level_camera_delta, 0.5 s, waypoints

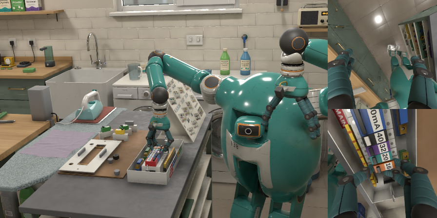R -47 688 1610, -4 100 2, -89 -5 45, 26, tips 0 -24 144, 12 30 148, -12 9 142. L 326 401 1046, 0 100 0, -73 0 69, 126, tips 0 75 145, 12 -74 147, -12 -74 147. Base. Camera 1647, -1 30 95, 100 5 0

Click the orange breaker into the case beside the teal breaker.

R500492499500500501484t500517494i500476493m500499500 L501500500 B500500500
